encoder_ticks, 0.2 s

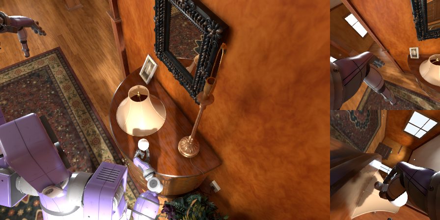R joints -27 14 24 127 100 -51 -160, 321 -233 58, 98 3 -19, -3 100 0, 12, tips 15 28 124, 16 67 125, 6 44 64, -10 41 56. L joints 146 25 -68 52 80 -115 27, 446 193 635, 0 0 -100, -100 0 0, 96, tips 15 12 123, 21 -106 124, 4 -106 125, -13 -107 122. Torso joints 525. Camera -82 -401 1246, 50 8 -87, 20 -98 3
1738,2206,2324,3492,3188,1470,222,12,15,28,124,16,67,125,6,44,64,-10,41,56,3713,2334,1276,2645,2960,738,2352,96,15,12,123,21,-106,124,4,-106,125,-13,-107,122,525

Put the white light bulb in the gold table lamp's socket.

1783,2230,2328,3537,3065,1558,399,0,16,42,120,17,53,121,6,45,63,-10,41,56,3712,2333,1275,2643,2960,739,2351,96,15,12,123,21,-106,124,4,-106,125,-13,-107,122,525
